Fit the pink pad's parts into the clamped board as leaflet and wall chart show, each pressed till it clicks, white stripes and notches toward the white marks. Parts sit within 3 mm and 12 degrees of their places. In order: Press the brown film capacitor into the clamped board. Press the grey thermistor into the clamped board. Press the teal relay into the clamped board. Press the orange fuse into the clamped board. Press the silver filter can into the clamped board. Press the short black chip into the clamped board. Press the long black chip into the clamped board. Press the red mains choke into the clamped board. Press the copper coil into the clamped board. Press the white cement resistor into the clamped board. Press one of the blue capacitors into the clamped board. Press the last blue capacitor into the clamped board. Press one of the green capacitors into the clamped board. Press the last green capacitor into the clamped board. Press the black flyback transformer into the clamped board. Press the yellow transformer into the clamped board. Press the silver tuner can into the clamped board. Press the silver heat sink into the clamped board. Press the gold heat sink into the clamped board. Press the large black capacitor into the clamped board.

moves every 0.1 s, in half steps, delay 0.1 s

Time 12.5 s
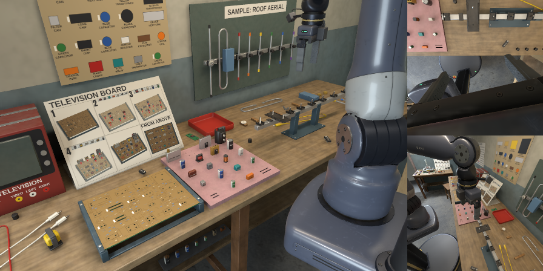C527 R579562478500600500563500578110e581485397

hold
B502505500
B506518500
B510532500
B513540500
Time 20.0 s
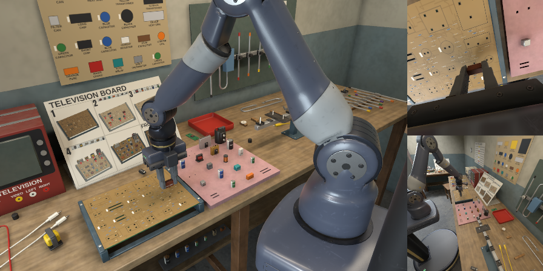C527 R465626407500600500582500557027e513501387

R498520490
R502514500
hold
hold
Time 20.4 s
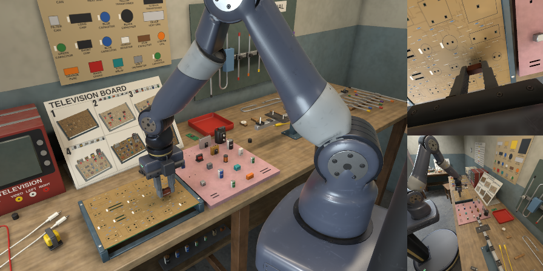C527 R464629406500600500582500557027e511503387

hold
R500504502
R500510502
R502510502
R502506502
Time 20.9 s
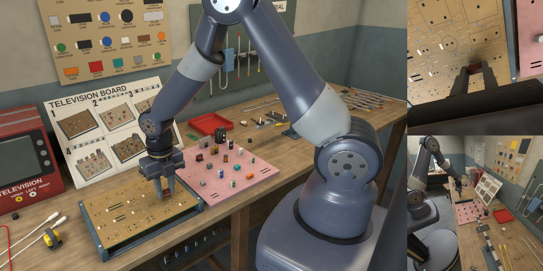C527 R464631406500600500582500557027e510504388

R502504502
R502506500
R502508500
R502506500
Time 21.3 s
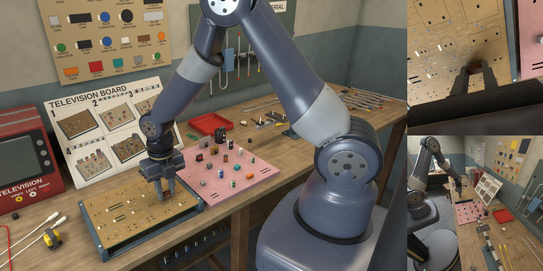C527 R464633406500600500582500557027e509505388

R502504500
R502506500
R502502500
R502500500
R502498500
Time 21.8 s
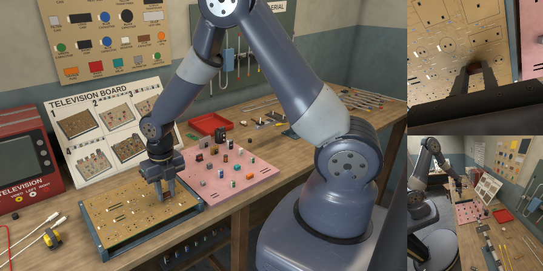C527 R464633406500600500582500557027e509505388

hold
R502496500
hold
hold
R502498500
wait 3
R502498500500500500515
R502498500500500500511
hold
hold
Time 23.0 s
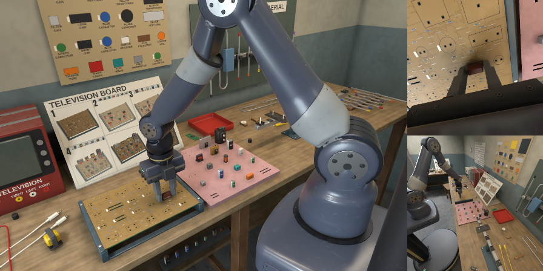C527 R464633406500600500582500557038e509505388

R502498502
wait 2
R502476500
R502450502
R511436514
